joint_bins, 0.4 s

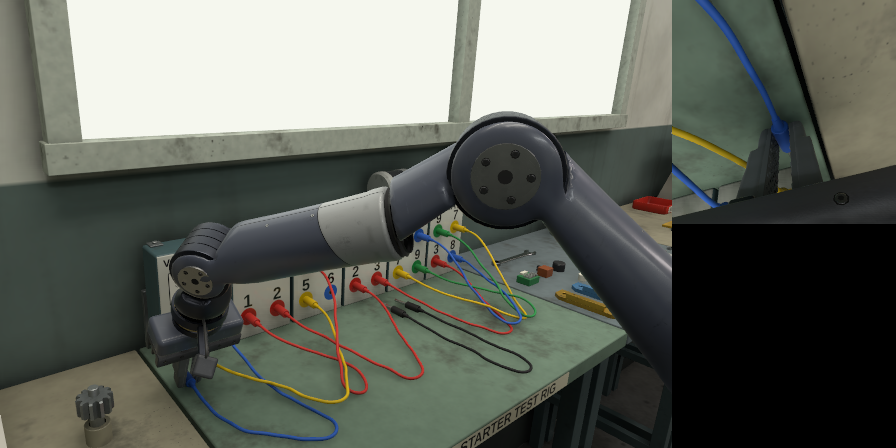R joints -46 57 51 -19 53 47, 568 450 16, 42 7 -90, -15 99 0, 13. Torso joints 388. Base. Camera -78 557 423, 85 -44 -28, -45 -89 3

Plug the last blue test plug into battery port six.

128 119 121 132 143 122 0 128 128 128 128
